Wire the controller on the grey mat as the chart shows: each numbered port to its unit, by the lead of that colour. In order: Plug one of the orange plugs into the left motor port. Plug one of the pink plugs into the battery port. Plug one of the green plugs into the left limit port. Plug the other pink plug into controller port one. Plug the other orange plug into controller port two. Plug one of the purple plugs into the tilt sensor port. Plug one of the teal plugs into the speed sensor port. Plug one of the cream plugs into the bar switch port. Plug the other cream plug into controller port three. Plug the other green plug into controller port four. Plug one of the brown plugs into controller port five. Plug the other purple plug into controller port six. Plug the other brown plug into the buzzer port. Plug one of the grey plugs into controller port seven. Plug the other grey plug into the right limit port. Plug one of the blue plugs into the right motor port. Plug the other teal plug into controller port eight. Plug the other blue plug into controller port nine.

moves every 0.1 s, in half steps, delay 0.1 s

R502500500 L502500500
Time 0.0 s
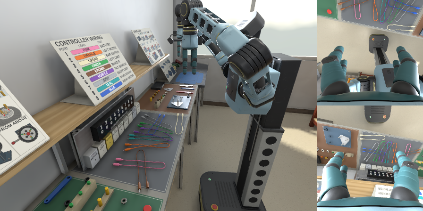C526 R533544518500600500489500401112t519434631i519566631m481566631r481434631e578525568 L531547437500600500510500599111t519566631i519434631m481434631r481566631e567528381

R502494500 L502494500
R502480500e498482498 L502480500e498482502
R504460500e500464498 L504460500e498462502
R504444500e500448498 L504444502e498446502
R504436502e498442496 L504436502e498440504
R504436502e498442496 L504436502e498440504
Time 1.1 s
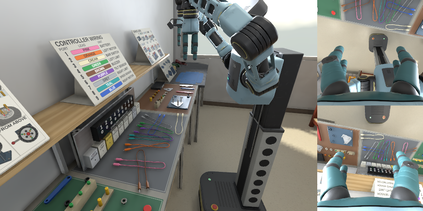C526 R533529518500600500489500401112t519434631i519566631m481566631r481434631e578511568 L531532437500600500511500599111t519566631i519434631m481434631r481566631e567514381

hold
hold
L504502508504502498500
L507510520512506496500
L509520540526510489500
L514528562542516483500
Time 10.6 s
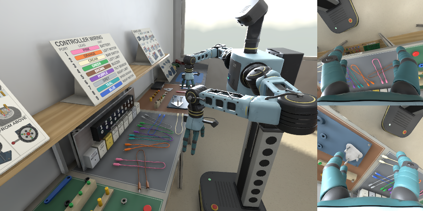C526 R552621565499600500528500404112t519434631i519566631m481566631r481434631e617558605 L535620403500600500451500413111t519566631i519434631m481434631r481566631e590558351

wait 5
R504498500
hold
hold
hold
hold
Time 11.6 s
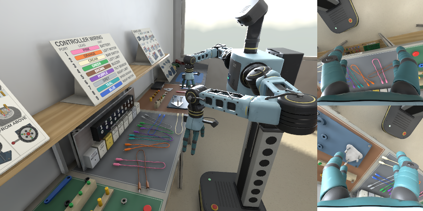C526 R552621566500600500529500404112t519434631i519566631m481566631r481434631e618558605 L535620403500600500451500413111t519566631i519434631m481434631r481566631e590558351

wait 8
E502498
E516484
E536463
E550449
E546453
hold
hold
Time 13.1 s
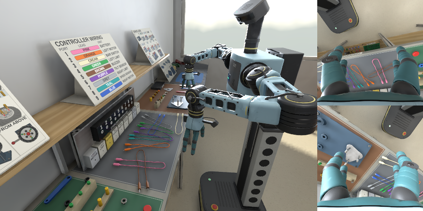C526 R552621566500600500529500404112t519434631i519566631m481566631r481434631e618558605 L535620403500600500451500413111t519566631i519434631m481434631r481566631e590558351

hold
hold
hold
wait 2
B504502497
B514507491
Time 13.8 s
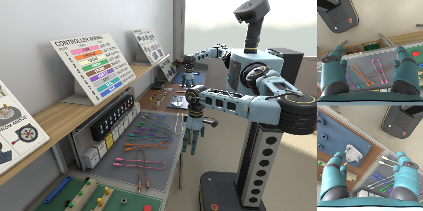C526 R552621566500600500529500404112t519434631i519566631m481566631r481434631e618558605 L535620403500600500451500413111t519566631i519434631m481434631r481566631e590558351

B528514482
B541520474
B550524468
B554525465
B553525466
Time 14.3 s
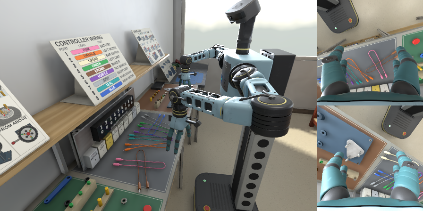C526 R543620565500600500522500403112t519434631i519566631m481566631r481434631e610558600 L514620404500600500445500416111t519566631i519434631m481434631r481566631e566558348

B547522469
B537518476
B524512484
B511505493
hold
